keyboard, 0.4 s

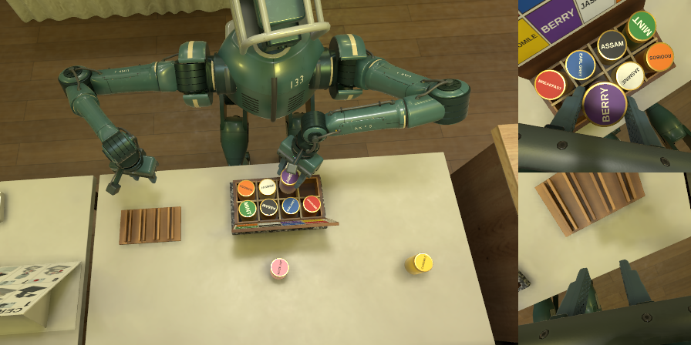R -332 1014 372, 0 100 0, -99 0 16, 40. L 82 992 365, -22 94 -26, -76 1 65, 51. Base. Camera 1929, 0 93 36, 100 0 0

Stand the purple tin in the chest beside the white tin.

L> f13 w1 x8
